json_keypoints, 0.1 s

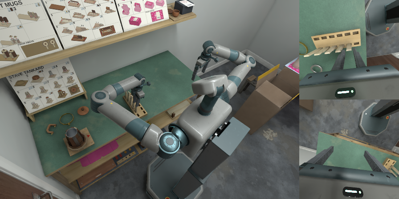R 336 -449 296, 0 0 -100, 0 100 0, 128. L 542 38 138, 2 10 -99, -98 20 0, 33. Base. Camera -87 575 1226, 42 -46 -78, -69 -72 6
{"right": {"points": [336.7, -448.8, 415.7, 336.5, -522.6, 295.6, 336.4, -374.6, 295.8]}, "left": {"points": [539.6, 25.8, 257.2, 516.2, 42.7, 137.7, 568.3, 32.3, 137.9]}, "base": [0.0, 0.0, 0.000]}

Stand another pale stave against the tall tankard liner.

{"right": {"points": [336.4, -448.6, 415.8, 336.3, -522.6, 295.7, 336.2, -374.6, 295.8]}, "left": {"points": [539.1, 26.4, 245.3, 515.9, 43.2, 125.8, 568.0, 32.8, 126.0]}, "base": [0.0, 0.1, 0.000]}
